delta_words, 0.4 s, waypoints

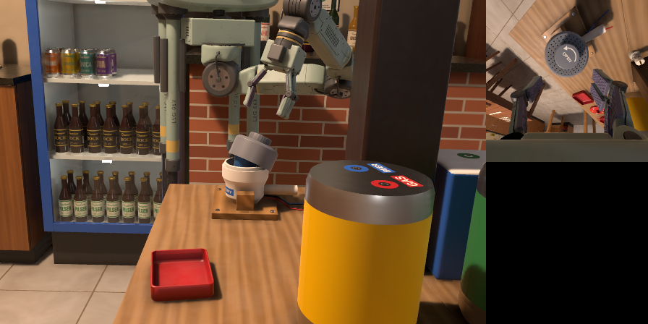R 58 184 1137, -31 92 -22, 83 15 -54, 84. Camera 427, 1 27 96, 100 -3 0

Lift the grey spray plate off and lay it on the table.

R right 9 down 28 away 17 tipnear 6 cw 12 tipright 1
